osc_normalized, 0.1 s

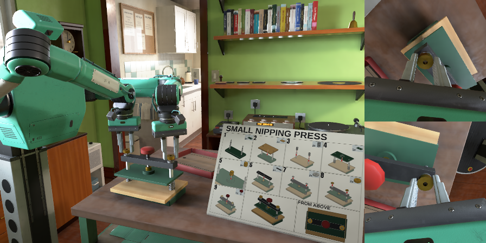R 448 60 162, 1 0 -100, -92 -40 -1, 29. L 638 64 161, 0 1 -100, -71 -70 -1, 29. Base. Camera 1148 -758 483, -48 85 -21, 88 48 -3

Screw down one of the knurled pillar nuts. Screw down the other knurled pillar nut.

[-0.002, -0.001, -0.001, 0.002, 0.000, -0.359, 0.58, 0.000, 0.000, 0.000, -0.003, 0.003, -0.358, 0.58, 0.000, 0.000, 0.000]
